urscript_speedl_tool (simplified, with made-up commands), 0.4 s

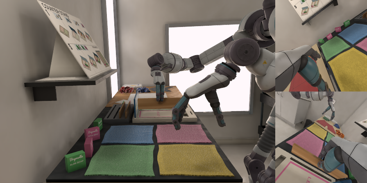R 127 283 1288, 0 100 -2, -7 -2 -100, 3, tips 21 46 152, 29 69 154, 6 70 154. L 193 237 686, 1 100 -1, 100 -1 -6, 119, tips 21 14 152, 30 -130 154, 6 -130 154. Base. Camera 434, -1 18 98, 100 4 0

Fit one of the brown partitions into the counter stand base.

right: speedl(in_tool([-0.012, -0.002, 0.080, 0.00, 0.00, -0.01]), a=5)
right: rq_move(255)
right: set_thumb([0.000, 0.000, 0.000])
right: set_index([0.000, 0.000, 0.000])
right: set_middle([0.000, 0.000, 0.000])
left: speedl(in_tool([0.000, 0.000, 0.000, 0.00, 0.00, 0.00]), a=5)
left: rq_move(0)
left: set_thumb([0.000, 0.000, 0.000])
left: set_index([0.000, 0.000, 0.000])
left: set_middle([0.000, 0.000, 0.000])
set_base([0.000, 0.000, 0.000])
